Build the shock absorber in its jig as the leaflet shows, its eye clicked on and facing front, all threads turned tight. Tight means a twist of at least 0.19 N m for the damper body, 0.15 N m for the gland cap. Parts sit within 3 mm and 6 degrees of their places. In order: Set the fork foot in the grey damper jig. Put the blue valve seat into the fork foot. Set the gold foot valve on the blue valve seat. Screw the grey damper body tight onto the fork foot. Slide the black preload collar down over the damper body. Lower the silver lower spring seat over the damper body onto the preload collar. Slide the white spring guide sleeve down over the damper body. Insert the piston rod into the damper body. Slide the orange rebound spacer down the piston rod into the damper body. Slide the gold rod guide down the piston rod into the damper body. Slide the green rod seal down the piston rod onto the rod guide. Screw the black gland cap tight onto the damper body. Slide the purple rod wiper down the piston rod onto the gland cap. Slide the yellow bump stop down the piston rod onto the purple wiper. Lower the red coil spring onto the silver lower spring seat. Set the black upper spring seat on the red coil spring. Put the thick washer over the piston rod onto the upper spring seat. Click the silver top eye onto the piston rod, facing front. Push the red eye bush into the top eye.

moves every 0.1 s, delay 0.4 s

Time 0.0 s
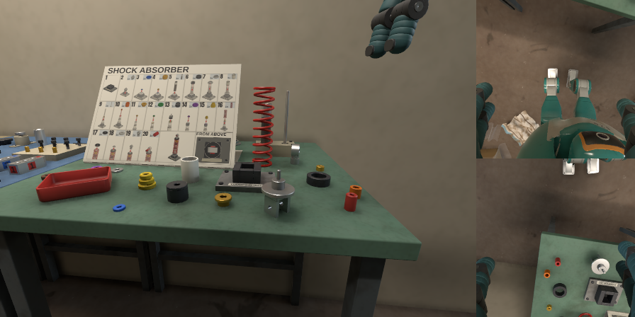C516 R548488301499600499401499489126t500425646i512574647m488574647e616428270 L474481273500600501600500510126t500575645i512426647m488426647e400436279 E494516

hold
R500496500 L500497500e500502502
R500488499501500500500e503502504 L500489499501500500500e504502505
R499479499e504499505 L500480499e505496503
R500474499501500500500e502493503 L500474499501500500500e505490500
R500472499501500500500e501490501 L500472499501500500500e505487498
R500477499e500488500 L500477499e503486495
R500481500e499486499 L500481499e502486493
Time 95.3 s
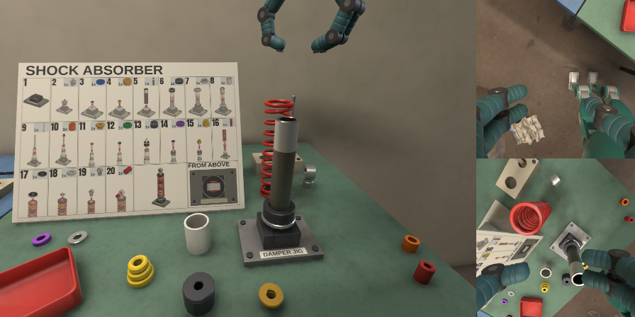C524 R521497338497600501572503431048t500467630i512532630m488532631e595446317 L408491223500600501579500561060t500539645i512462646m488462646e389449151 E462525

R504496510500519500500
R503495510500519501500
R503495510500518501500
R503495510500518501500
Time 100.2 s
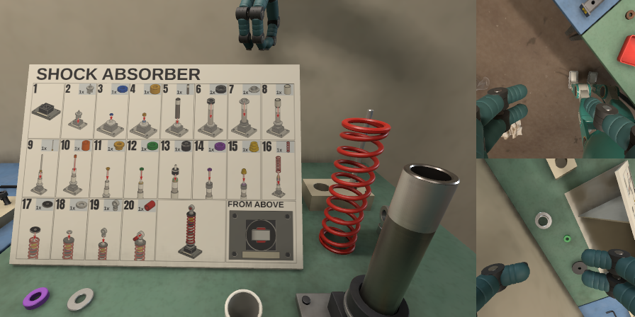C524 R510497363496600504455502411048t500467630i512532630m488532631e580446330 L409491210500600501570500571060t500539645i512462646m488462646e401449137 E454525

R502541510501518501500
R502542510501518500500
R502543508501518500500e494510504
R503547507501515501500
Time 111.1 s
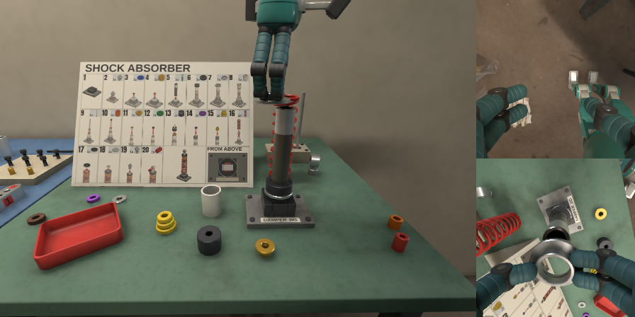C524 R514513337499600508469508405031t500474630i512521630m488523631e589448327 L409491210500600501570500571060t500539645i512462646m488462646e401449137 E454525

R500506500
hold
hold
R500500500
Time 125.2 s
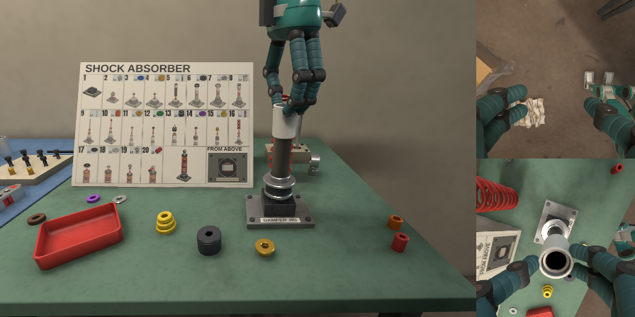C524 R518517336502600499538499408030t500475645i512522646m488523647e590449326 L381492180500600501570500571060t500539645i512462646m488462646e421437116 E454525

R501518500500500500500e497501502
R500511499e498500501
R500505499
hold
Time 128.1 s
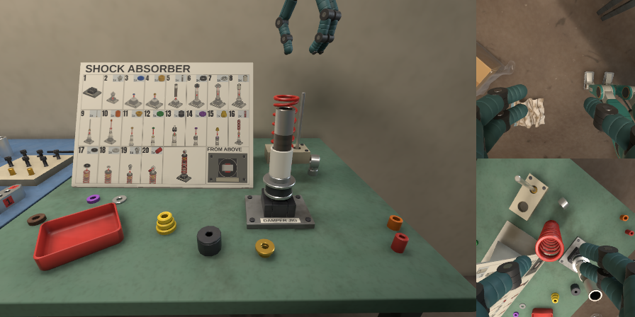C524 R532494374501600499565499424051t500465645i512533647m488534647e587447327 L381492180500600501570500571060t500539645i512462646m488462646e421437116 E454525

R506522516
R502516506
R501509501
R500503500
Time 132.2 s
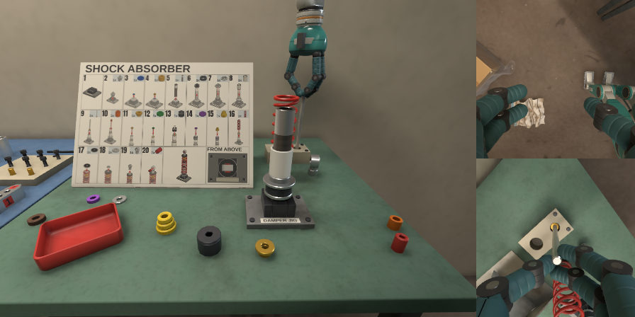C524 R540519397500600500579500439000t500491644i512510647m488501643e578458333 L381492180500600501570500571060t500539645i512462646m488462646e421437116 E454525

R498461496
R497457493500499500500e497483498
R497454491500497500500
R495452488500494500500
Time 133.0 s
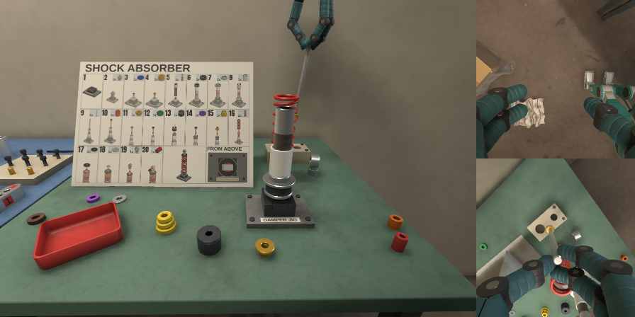C524 R539489394500600500581500442000t500492644i512510647m488501643e577449332 L381492180500600501570500571060t500539645i512462646m488462646e421437116 E454525

R490473472500492500500e509484492
R489485468500492500500e512490491
R487495465499491500500e515496492
R485502462499491500500
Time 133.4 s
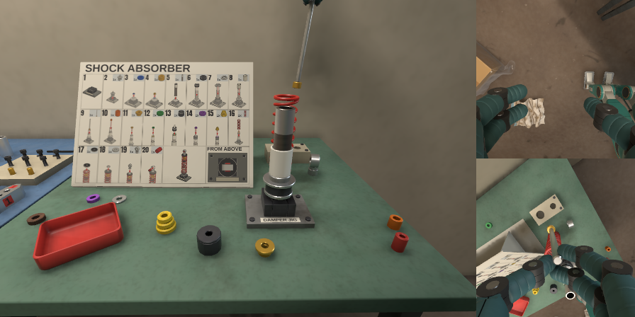C524 R536468386500600500588500453000t500492644i512510647m488501643e575442331 L381492180500600501570500571060t500539645i512462646m488462646e421437116 E454525

R484501458499492501500
R484500455499492501500
R484501455499492501500
R484502458499492501500
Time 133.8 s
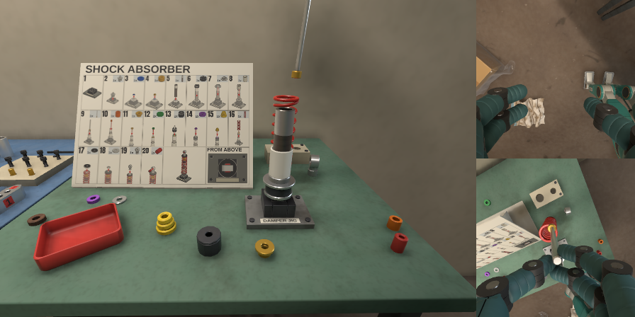C524 R532464373500600501593500463000t500492644i512510647m488501643e580438327 L381492180500600501570500571060t500539645i512462646m488462646e421438116 E454525

R485502462499493500500
R487503467500494500500
R489504472500495501500
R492504479499496501500
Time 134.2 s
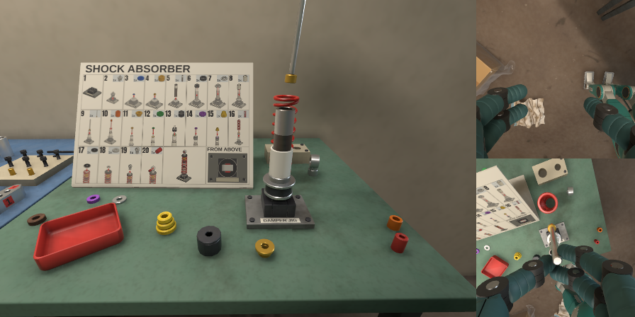C524 R525464352500600500597500476000t500492644i512510647m488501643e586438325 L381492180500600501570500571060t500539645i512462646m488462646e421437116 E454525

R494504485
R496504490499499500500
R497504493
R499503496
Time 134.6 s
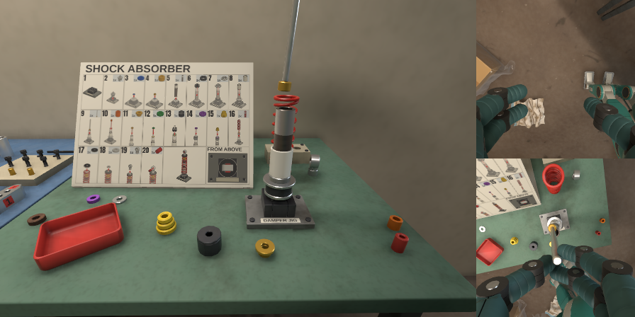C524 R520466338500600501599500485000t500492644i512510647m488501643e586438324 L381492180500600501570500571060t500539645i512462646m488462646e421437116 E454525

R500502499
R500501500
hold
hold
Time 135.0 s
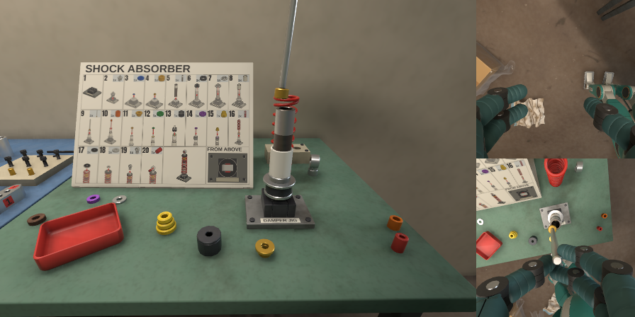C524 R518468334500600500599500486000t500492644i512510647m488501643e586438325 L381492180500600501570500571060t500539645i512462646m488462646e421437116 E454525

hold
R501500500
R502501501
R503501501
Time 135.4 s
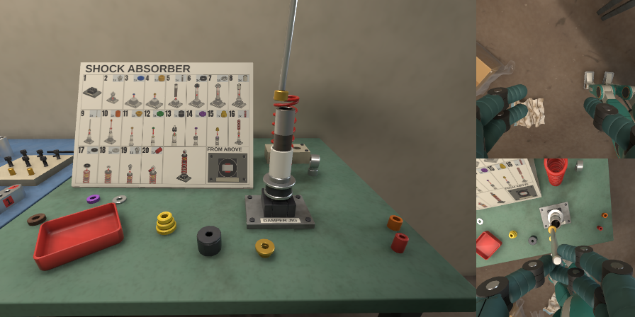C524 R518468334500600500599500486000t500492644i512510647m488501643e586438325 L381492180500600501570500571060t500539645i512462646m488462646e421437116 E454525

R503501501
R503501501
R502501501
R502501501
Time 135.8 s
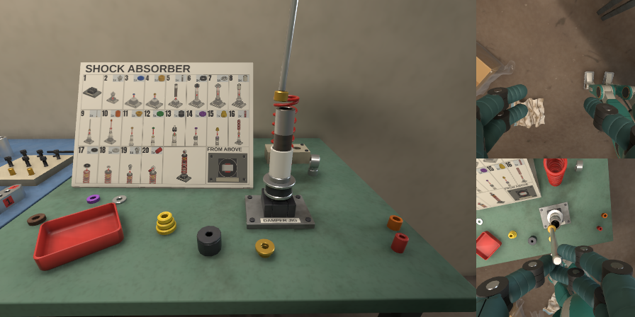C524 R518469334500600500599500486000t500492644i512510647m488501643e587438324 L381492180500600501570500571060t500539645i512462646m488462646e421437116 E454525

R502501501
hold
hold
hold
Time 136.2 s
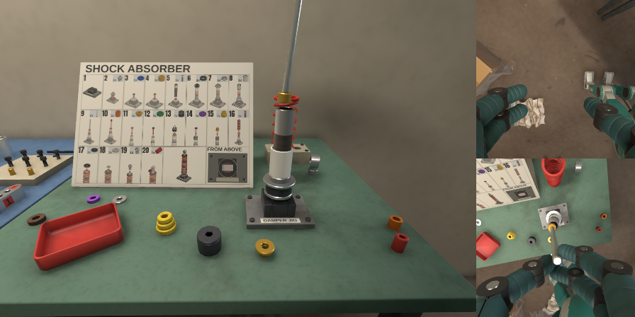C524 R520469335500600500599500486000t500492644i512510647m488501643e588439324 L381492180500600501570500571060t500539645i512462646m488462646e421437116 E454525

hold
Rt500508497i500486494
hold
hold
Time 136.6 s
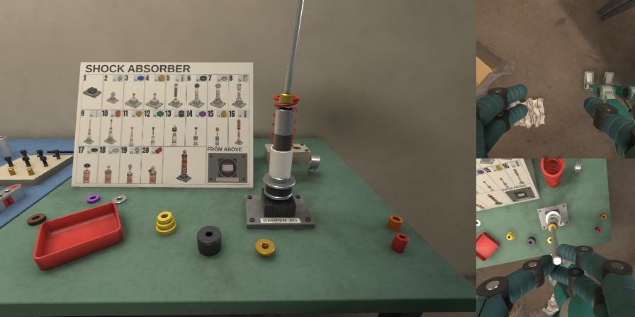C524 R520470335500600500599500486000t500492644i512510647m488501643e588439324 L381492180500600501570500571060t500539645i512462646m488462646e421437116 E454525

hold
R501500500
R501501501
R501501501
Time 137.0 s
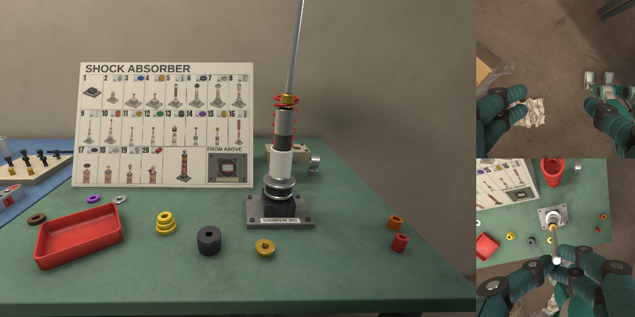C524 R520470335500600500599500486000t500491645i512509647m488501643e588439324 L381492180500600501570500571060t500539645i512462646m488462646e421437116 E454525

R501502501
R501502500
R501502500
R501502501
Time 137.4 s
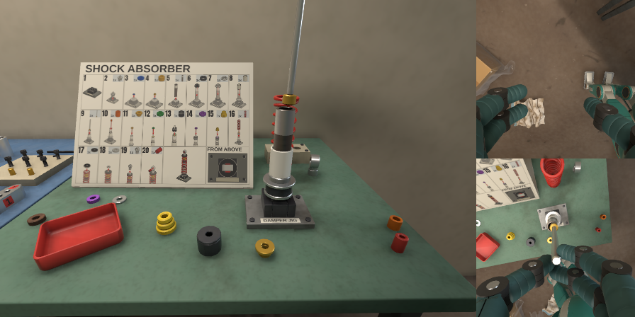C524 R520470335500600500599500486000t500491645i512509646m488500643e589439324 L381492180500600501570500571060t500539645i512462646m488462646e421437116 E454525

R501502501
hold
R500501500
hold
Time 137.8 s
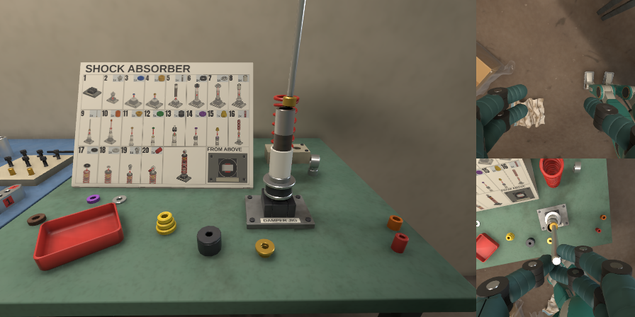C524 R521471335500600500599500486000t500491645i512509646m488500643e589439323 L381492180500600501570500571060t500539645i512462646m488462646e421437116 E454525

hold
R500500500
R500499500
R500497500
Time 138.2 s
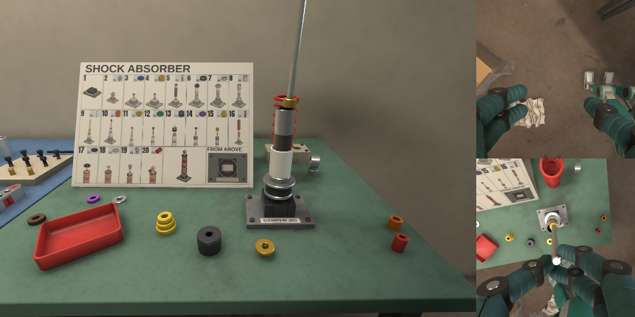C524 R521472336500600500599500486000t500491645i512509646m488500643e589439323 L381492180500600501570500571060t500539645i512462646m488462646e421438116 E454525

R500495500
hold
R500497500
hold
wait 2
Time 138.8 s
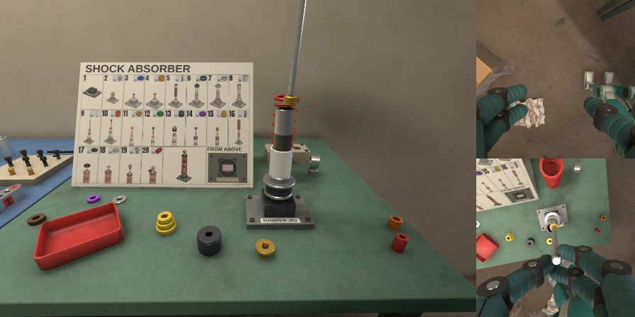C524 R521470336500600500599500486000t500491645i512509646m488500643e589439323 L381492180500600501570500571060t500539645i512462646m488462646e421437116 E454525

hold
hold
hold
hold
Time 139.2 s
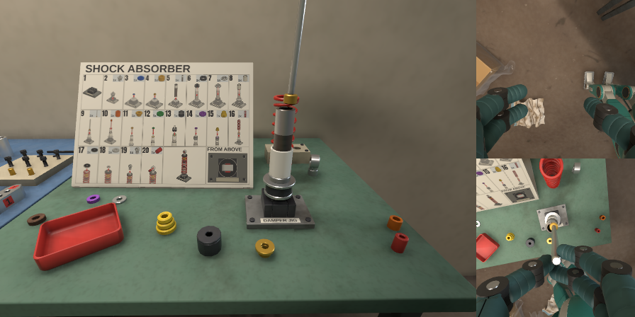C524 R521470336500600500599500486000t500491645i512509646m488500643e589439323 L381492180500600501570500571060t500539645i512462646m488462646e421437116 E454525

R499500499
hold
R498500498
R498501498
R498501499
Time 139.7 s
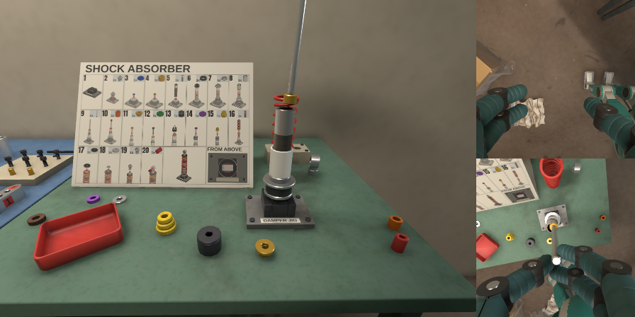C524 R521470336500600500599500486000t500491645i512509646m488500643e589439323 L381492180500600501570500571060t500539645i512462646m488462646e421437116 E454525

R498501499
R498502498
hold
R499502499
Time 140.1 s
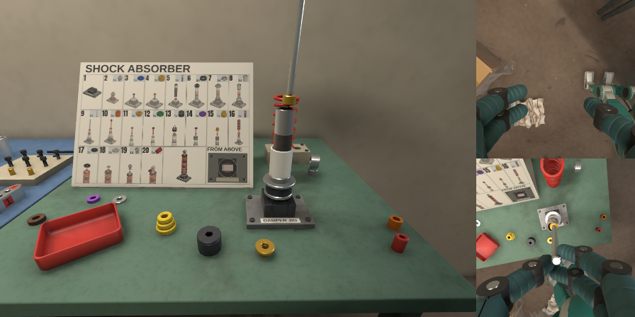C524 R520470335500600500599500486000t500491645i512509646m488500643e589439324 L381492180500600501570500571060t500539645i512462646m488462646e421437116 E454525

hold
R500501500
hold
R500500500
